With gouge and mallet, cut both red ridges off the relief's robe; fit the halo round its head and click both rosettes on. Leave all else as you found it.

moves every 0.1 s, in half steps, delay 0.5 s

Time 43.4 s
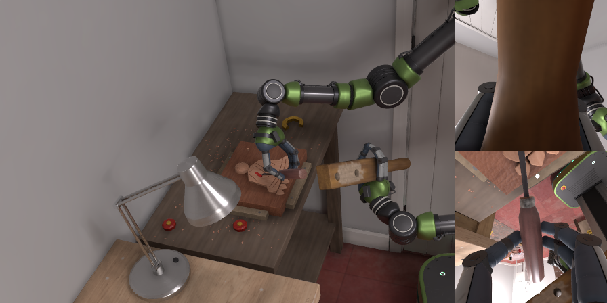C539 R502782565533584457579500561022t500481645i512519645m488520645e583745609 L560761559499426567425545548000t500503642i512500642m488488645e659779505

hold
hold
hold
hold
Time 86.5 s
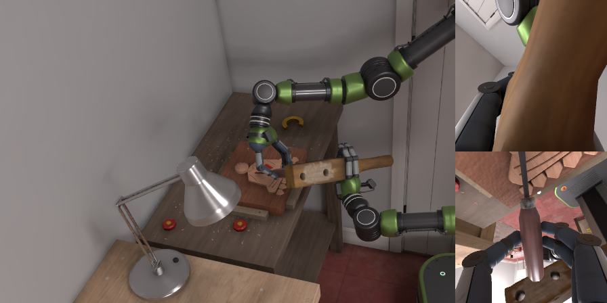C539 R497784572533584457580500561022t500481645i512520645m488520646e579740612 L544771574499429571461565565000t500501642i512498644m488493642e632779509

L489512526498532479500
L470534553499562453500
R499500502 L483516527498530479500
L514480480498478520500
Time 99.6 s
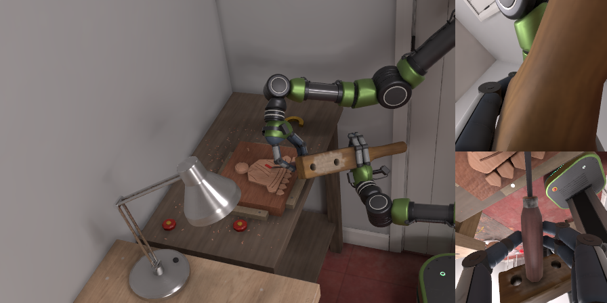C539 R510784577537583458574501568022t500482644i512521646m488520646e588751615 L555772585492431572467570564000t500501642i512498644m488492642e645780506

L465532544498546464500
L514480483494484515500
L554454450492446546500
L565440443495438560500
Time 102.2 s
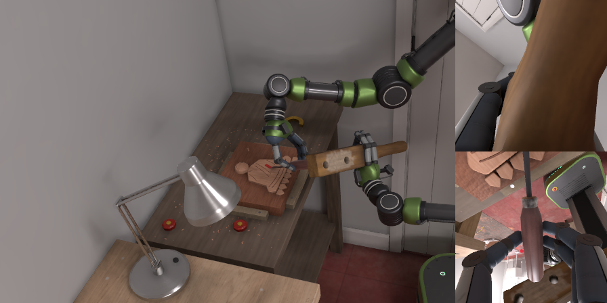C539 R510784577537583458574501568022t500482644i512521646m488520646e588751615 L558768582492430571453565560000t500501642i512498644m488493642e651779504

R503498502500504500500
hold
hold
R502498501
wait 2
L522488489495480521500
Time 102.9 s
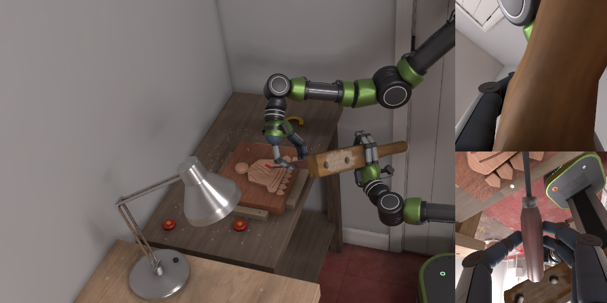C539 R510784577537583458574501567022t500482644i512521646m488521646e588752615 L558767581492430571453565560000t500501642i512498644m488493642e651779504

L534484480493468531500
L517494493495486518500
L485514518498522486500
L450542558500566451500
L437558576500584434500
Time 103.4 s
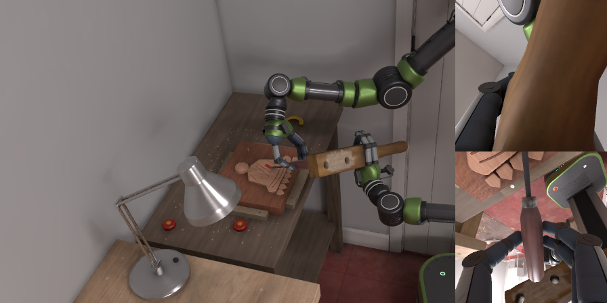C539 R510784577536583457575501567022t500482644i512521646m488521646e589752615 L558767581492430571451564559000t500501642i512498644m488493642e652779504

R499500502 L470526535497540469500
L517478480493476520500
L553456452493444549500
L557446450495440555500
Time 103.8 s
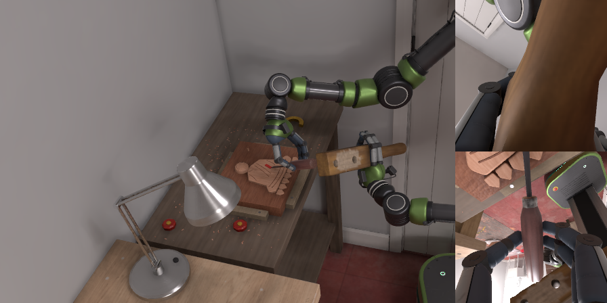C539 R510784578536583458575501566022t500482644i512521646m488520646e589752615 L559769582494429571453564561000t500501642i512498644m488493642e650780504

R501498506 L530470475496472527500
L490504510500516490500
R500500503 L452540554501564450500
L437558576501584432500
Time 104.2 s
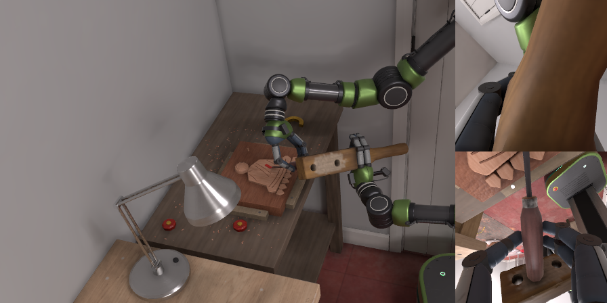C539 R510784577536583457575501566022t500482644i512521646m488520646e589752615 L557770583494431572457567561000t500501642i512498644m488493642e648780505

L472524537497540469500
L517476480495478521500
R505502503 L553456452494444550500
L557446450497440557500
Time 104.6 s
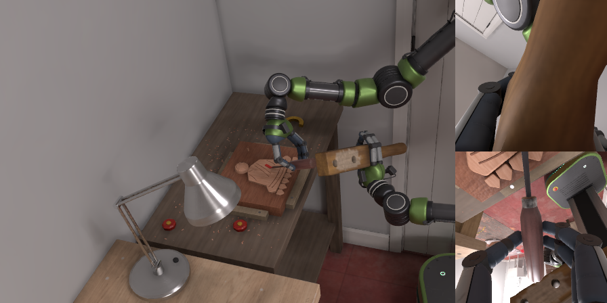C539 R510784578536583457575501567022t500482644i512521646m488521646e588751615 L558769582494430571453565560000t500501642i512498644m488493642e650780504

L532472476496472527500
L490504510498516489500
L452540554500564451500
R499500502 L437558576500584434500
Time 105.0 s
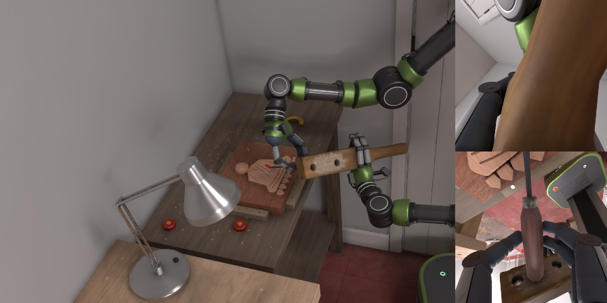C539 R510784577536583457575501566022t500482644i512521646m488520646e589752615 L557770584494430572457567561000t500501642i512498644m488493642e648780505

L472526537497540469500
L517478480493478520500
L553456452494444550500
L557446450497440557500
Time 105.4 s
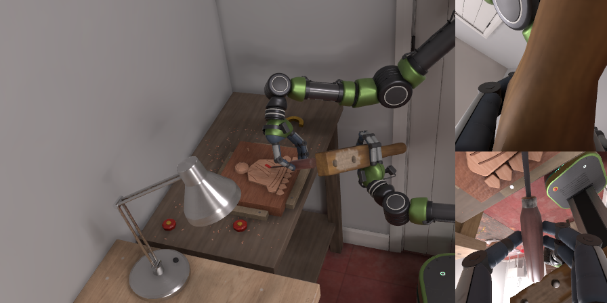C539 R510784578536583457575501566022t500482644i512521646m488521646e588751615 L559768581493430571448563557000t500501642i512498644m488493642e654779503

R502498504 L532470476498472528500
L490504510498516489500
L453540553501564450500
R499500502 L438558574501586432500
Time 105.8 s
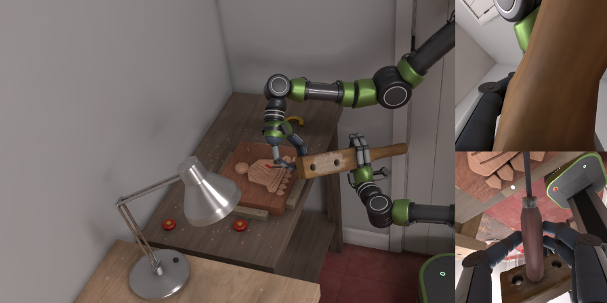C539 R510784577536583458575501566022t500482644i512521646m488520646e588751615 L555772585494431572463569563000t500501642i512498644m488493642e644780506

L470526535497540469500
L517476480493478520500
R506502502 L553456452494444550500
R502496504 L557446450497440557500
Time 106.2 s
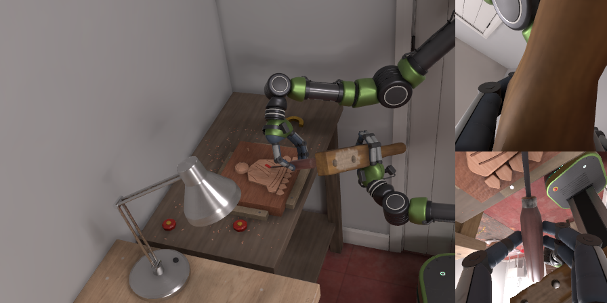C539 R510784578536583457575501567022t500482644i512521646m488521646e588751615 L558769583494430571453565560000t500501642i512498644m488493642e649780504

L532472476498472528500
L490504510498516489500
L452540554501564450500
L437558576500584434500
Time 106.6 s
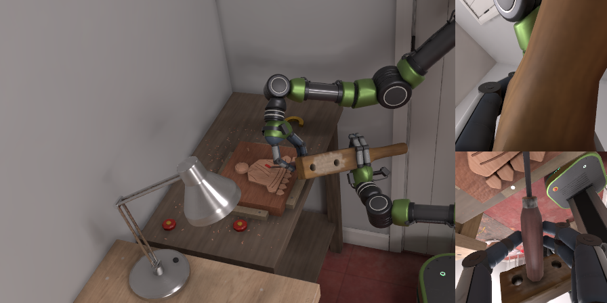C539 R510784577536583457575501566022t500482644i512521646m488520646e588751615 L556770584494431572458567561000t500501642i512498644m488493642e648780505

L472526537497540469500
L517476480493478520500
L553456452494446550500
R502496504 L557446450497440557500
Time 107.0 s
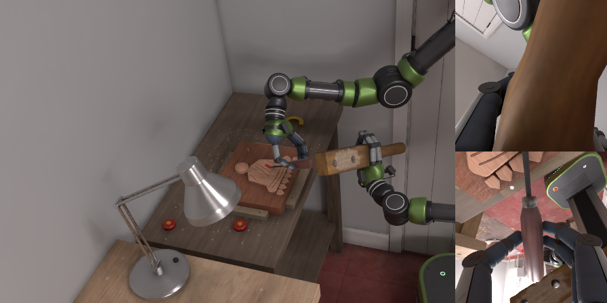C539 R510784578536583457575501566022t500482644i512521646m488520646e588751615 L558769583494430571453565560000t500501642i512498644m488493642e649780505

R501498506 L532472476498472528500
R502498504 L490504510498516489500
L452540554501564450500
R499500502 L438558574501584432500
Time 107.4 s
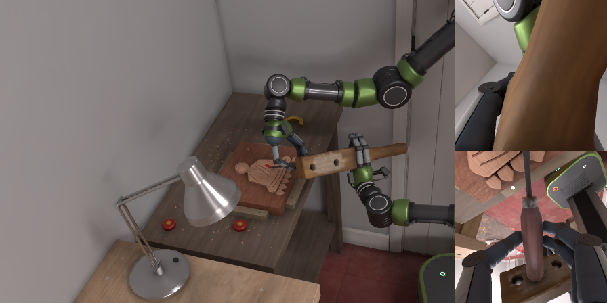C539 R510784578536583458575501566022t500482644i512521646m488520646e588751615 L555771585494431572463569563000t500501642i512498644m488493642e643780507

L472526537497540469500
L517476480493478520500
L553456452494444550500
L557446450497440557500
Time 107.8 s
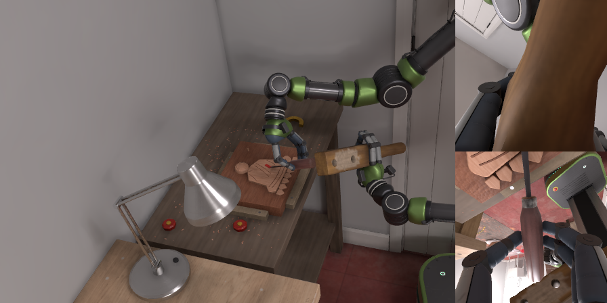C539 R510784578536583457575501566022t500482644i512521646m488521646e588751615 L558769583494430571453565560000t500501642i512498644m488493642e649780505

R502498504 L532472476496472527500
L490504510498516489500
L452540554500564451500
L438558574500584434500
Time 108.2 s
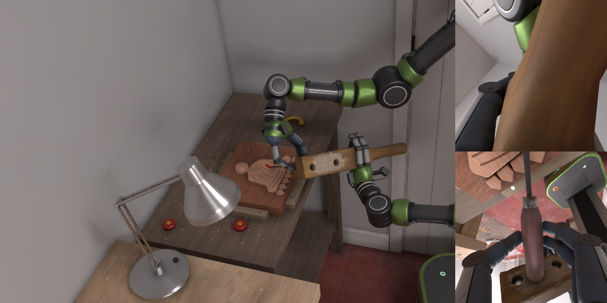C539 R510784578536583458575501566022t500482644i512521646m488520646e588751615 L555771585494431572463569563000t500501642i512498644m488493642e643780507

L470526535497540469500
L513480482493482517500
L533468467495466531500
R502496504 L524466473499474529500
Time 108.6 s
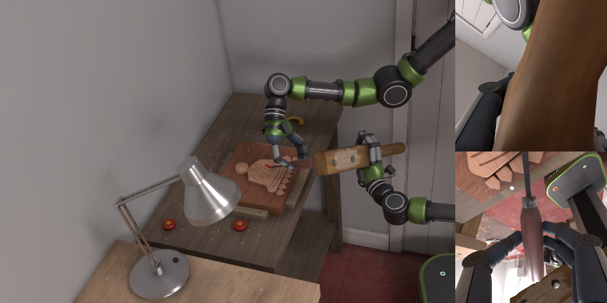C539 R510784578536583457575501566022t500482644i512521646m488521646e588751615 L559768582493430571448563557000t500501642i512498644m488493642e654779503

hold
hold
hold
Rt500523490i500479492m500479491
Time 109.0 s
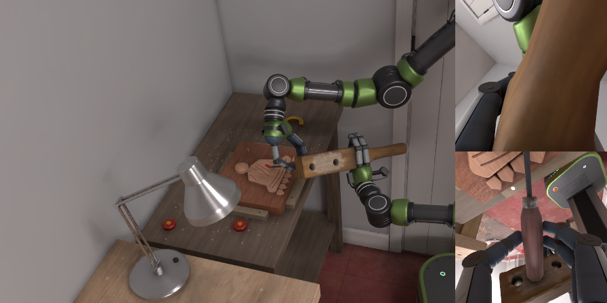C539 R510784578536583457575501566022t500482644i512521646m488520646e588751615 L555771585494431572460568562000t500501642i512498644m488492642e646780506

L507494500498498503500
L525484488497480518500
L539476479497466529500
R502498501 L521486491497484515500
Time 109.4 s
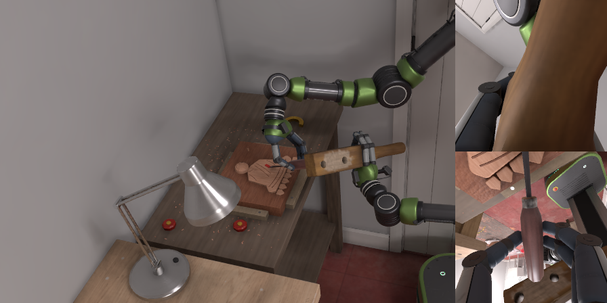C539 R510784578536583457575501566022t500482644i512521646m488520646e588751615 L557769583494430571453565560000t500501642i512498644m488493642e649780505

L486508517498520486500
L451542556500564448500
L439558577500584434500
R500500503 L471526538497540469500
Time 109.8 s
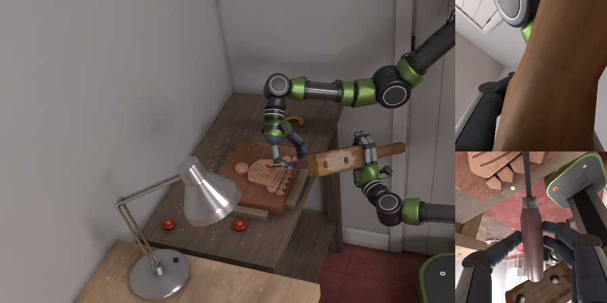C539 R510784578536583457575501566022t500482644i512521646m488520646e588751615 L559767581493430571445562556000t500501642i512498644m488493642e653779503

L517476480493478520500
L553456452493444549500
R502496504 L557446450497440557500
R501498506 L530472475498472528500
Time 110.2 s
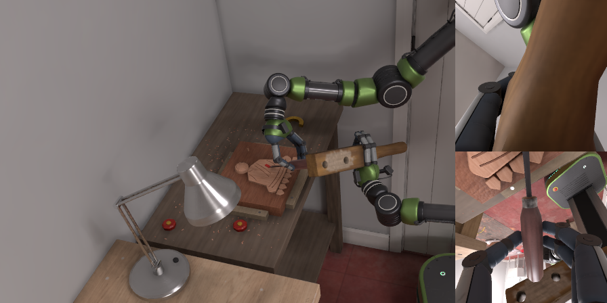C539 R510784578536583457575501566022t500482644i512521646m488520646e588751615 L555772586495429570468568566000t500501642i512498644m488493642e643780507

R500498503 L490504510500516490500
L452540552501564450500
L438558574501586432500
L470526535497540469500
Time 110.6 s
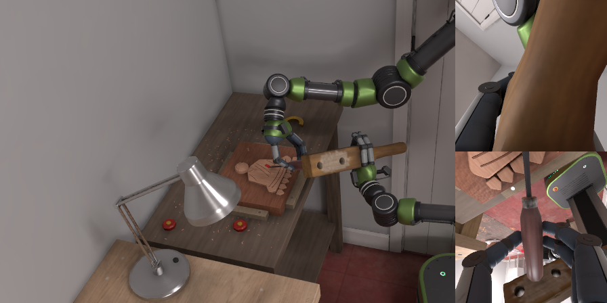C539 R510784578536583457575501566022t500482644i512521646m488520646e588751615 L557769583493430571452565559000t500501642i512498644m488493642e647780505

L517476480493476520500
L553456452493444549500
R502498504 L559446451495440555500
R501498506 L532472476496472527500
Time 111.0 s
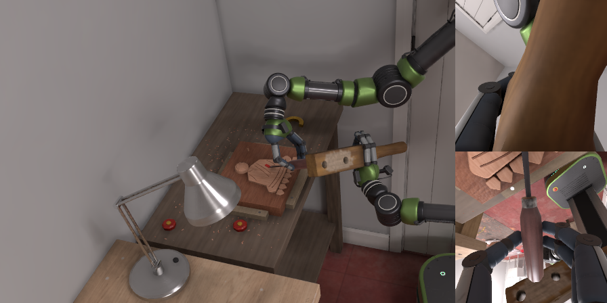C539 R510784578536583457575501566022t500482644i512521646m488520646e588751615 L555772586495429570468568567000t500501642i512498644m488493642e642780507

R502500504 L490504510500516490500
R500500503 L450540553503564451500
L437558576502586435500
L472524537497542469500
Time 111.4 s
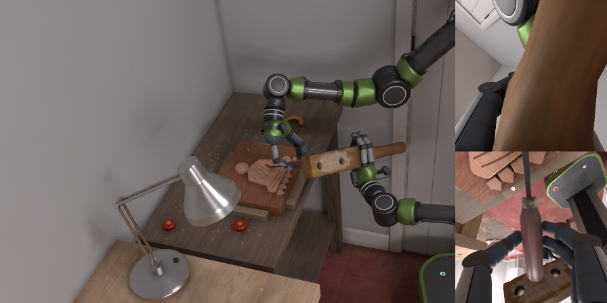C539 R509784578536583457575501566022t500481644i512520646m488520646e588751615 L557769583493430571452565559000t500501642i512498644m488493642e647780505

L517476480493478520500
L553456452493444549500
R501496506 L557446450497440557500
L532472476496472527500
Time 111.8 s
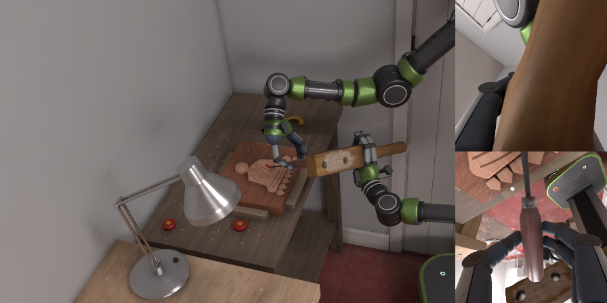C539 R509784578536583457575501567022t500481644i512520646m488520646e588751615 L555772586495429570468567566000t500501642i512498644m488493642e642780507

R500498503 L491504509500516490500
L453540553501564450500
L438558574501584432500
L472524537497540469500
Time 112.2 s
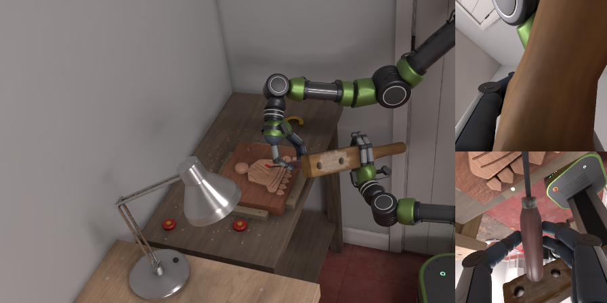C539 R509784578536583457575501566022t500481644i512520646m488520646e588751615 L557769583493430571452565559000t500501642i512498644m488493642e647780505

Rt500525489i500480492m500481493 L517476480493478520500
L553456452494444550500
R502498504 L557446450497440557500
L530472475498472528500
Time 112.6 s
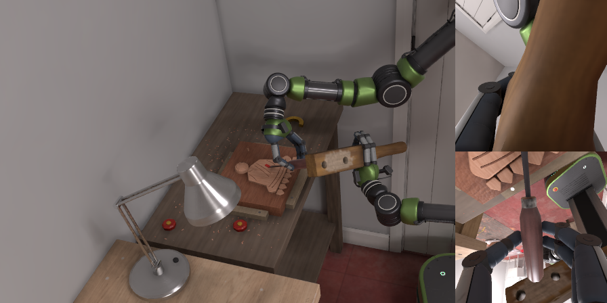C539 R509784578536583457575501566022t500481644i512520646m488520646e588751615 L555772586495429570468568566000t500501642i512498644m488493642e642780507

L490504510498516489500
L452540554500564451500
L440558575500586434500
L472526537497540469500
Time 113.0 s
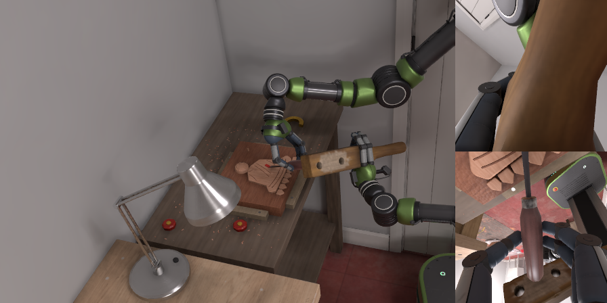C539 R509784578536583457575501566022t500481644i512520646m488520646e588751615 L558768582492430571447563557000t500501642i512498644m488493642e652779504

L517476480493478520500
L553456452494444550500
R502496504 L557446450497440557500
L530472475496472527500
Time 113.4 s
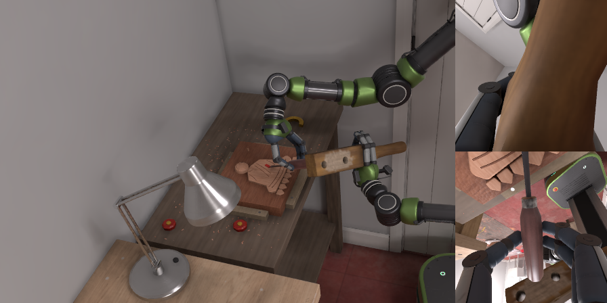C539 R509784579536583457575501566022t500482644i512521646m488520646e588751615 L556770585495429570460566564000t500501642i512498644m488493642e649780505

L490504510498516489500
L450540553501564450500
L438558574501584432500
L472524537497540469500
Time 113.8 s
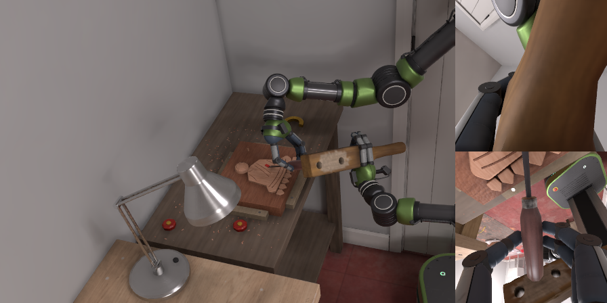C539 R509784579536583457575501566022t500482644i512521646m488520646e588751615 L558768583493430571447563557000t500501642i512498644m488493642e652779504

L517476480493478520500
L553456452494444550500
L557446450497440557500
R502498504 L532472476498472528500
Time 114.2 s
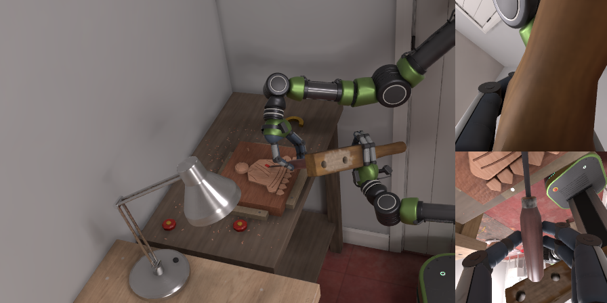C539 R509784579536583457575501566022t500482644i512521646m488520646e588751615 L556770585495429571461566564000t500501642i512498644m488493642e649780505

L490504510500516490500
L453540553501564450500
R499500502 L438558574501584432500
L472526537497540469500
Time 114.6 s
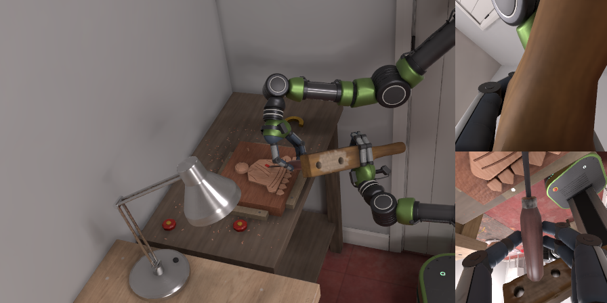C539 R509784579536583457575501566022t500482644i512521646m488520646e588751615 L557769584493430571452565559000t500501642i512498644m488493642e647780505

L513480482493480517500
L533468467494466533500
L524466473
R502498504 L515480486497488515500
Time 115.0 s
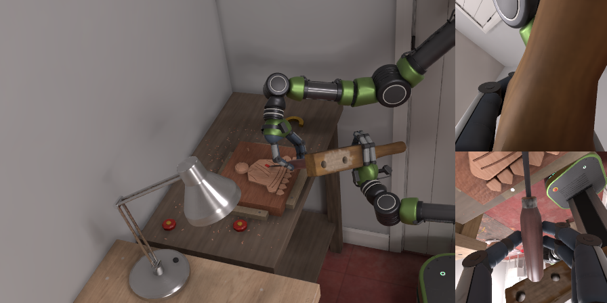C539 R509784579536583457575501566022t500482644i512521646m488520646e588751615 L554772587495429570468568566000t500501642i512498644m488493642e642780507

L506490495498496506500
R500498503
hold
R502498501
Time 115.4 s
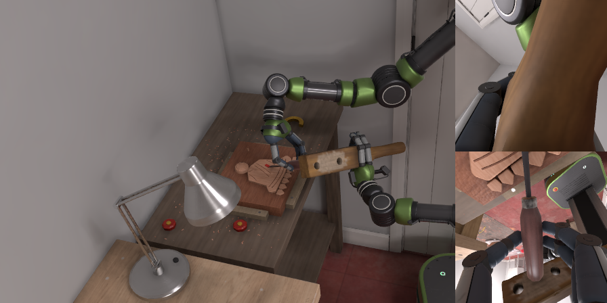C539 R509784579536583457575501566022t500482644i512521646m488520646e588751615 L555770585493430571458567561000t500501642i512498644m488492642e646780506

hold
hold
hold
L525486486496478519500
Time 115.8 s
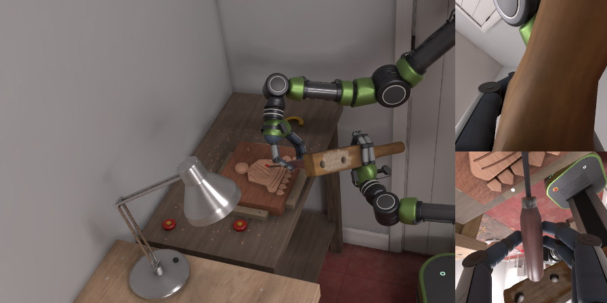C539 R509784579536583457575501566022t500482644i512521646m488520646e588751615 L556769583493430571454565560000t500501642i512498644m488493642e648780505

L539480476496462534500
L522492489496480519500
L489512516498518489500
L451542556500564451500
L437558576500584434500
R498500503 L469526537497540469500
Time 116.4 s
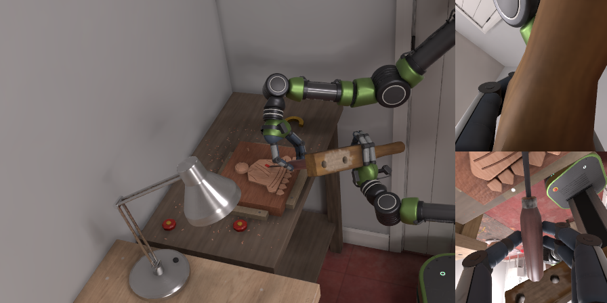C539 R509784579536583457575501566022t500482644i512521646m488520646e588751615 L558768582493430571449563558000t500501642i512498644m488493642e649780504

L517478480493478520500
R506502502 L553456452493444549500
L559446451495440555500
R502498504 L532472476496472527500
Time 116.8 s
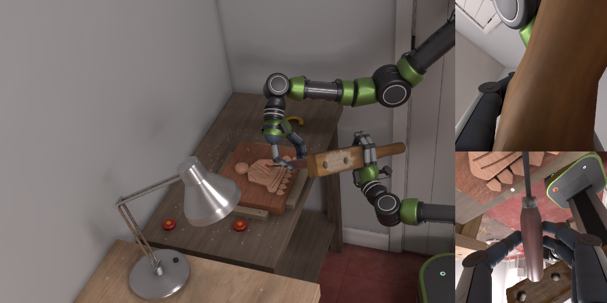C539 R509784579536583457575501566022t500482644i512521646m488520646e588751615 L555772587496429570466567566000t500501642i512498644m488493642e642780507

L490502510500514490500
L452538552502562452500
R499500502 L436558574501586432500
L467530540498546464500
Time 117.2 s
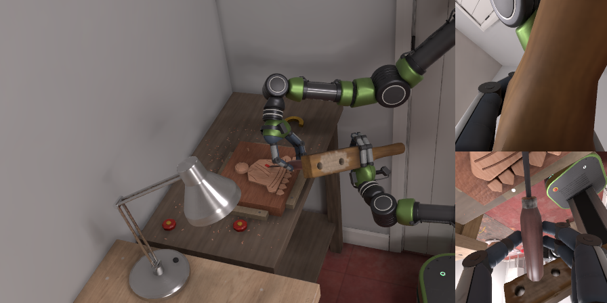C539 R509784579536583457575501566022t500482644i512521646m488520646e588751615 L558769583493430571446563556000t500501642i512498644m488493642e651779504

L513482485494484515500
L551458455492446546500
L561444448496438558500
R502496504 L538466470496464534500
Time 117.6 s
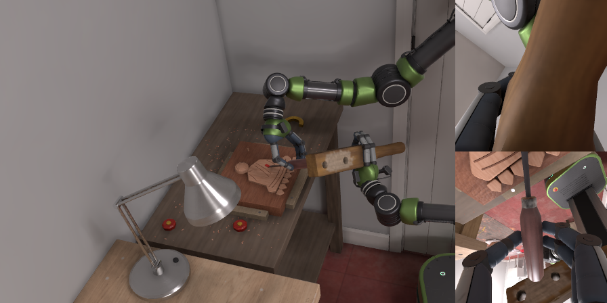C539 R509784579536583457575501567022t500482644i512521646m488520646e587750616 L554772587496429570466567566000t500501642i512498644m488493642e642780507

R502498504 L499496502500506497500
L457532543500554458500
L436558574501588432500
L459538552498558454500
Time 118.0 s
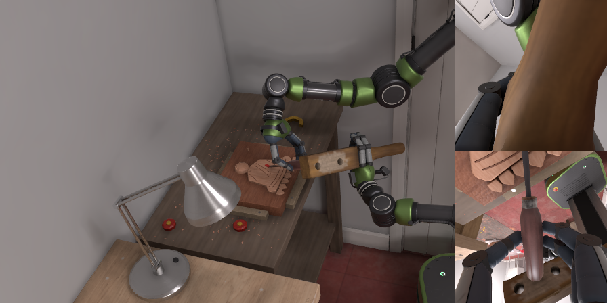C539 R509784579536583457575501566022t500482644i512521646m488520646e588751615 L558769583493430571447563557000t500501642i512498644m488493642e651780504

L502490497494496505500
L544460458493450541500
L561446448497438559500
R502498504 L545460463497456539500
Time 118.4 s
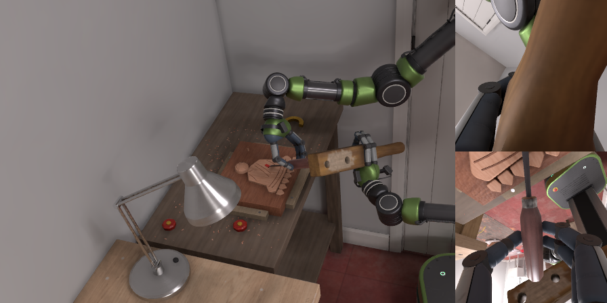C539 R509784579536583457575501566022t500482644i512521646m488520646e587750616 L556770585494429570456565562000t500501642i512498644m488493642e650780504

L509490494499498504500
L466526535500544466500
R499500502 L438556571502584435500
L450544560498568447500
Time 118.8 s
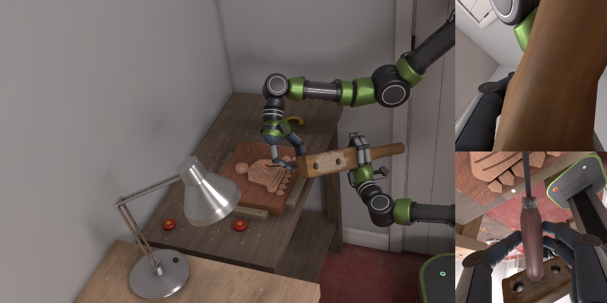C539 R509784579536583457575501566022t500482644i512521646m488520646e588751615 L556771585493430571455566560000t500501642i512498644m488492642e645780506

L494500508496508495500
R503500502 L538464460494456537500
L560450449496440558500
R501496506 L550454460497450547500
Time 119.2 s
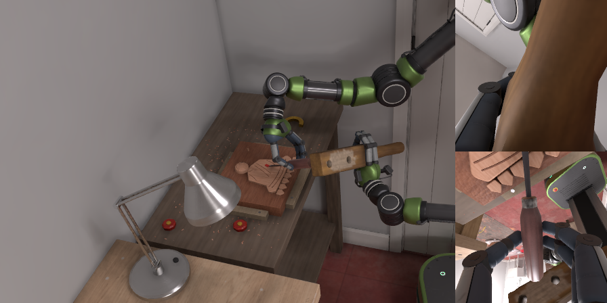C539 R509784579536583457575501566022t500482644i512521646m488520646e587750616 L556771586495429570460566564000t500501642i512498644m488492642e644780506

L515484489496488512500
R500500503 L474518526500534473500
R500500500 L442550565501576440500
L444550566500576441500
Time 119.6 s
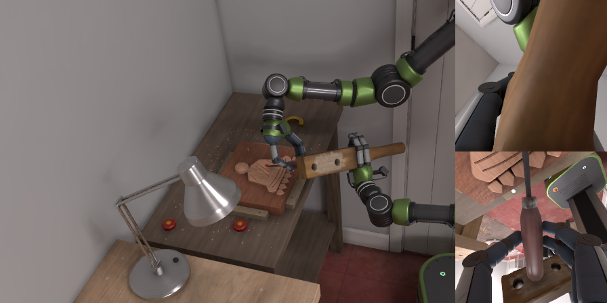C539 R509784579537583457575501566022t500482644i512521646m488520646e587750616 L556770584493430571452564559000t500501642i512498644m488492642e648780505

R500500503 L483510520496522485500
L530468467493464531500
R505502503 L559452451496442554500
L555450453496444551500
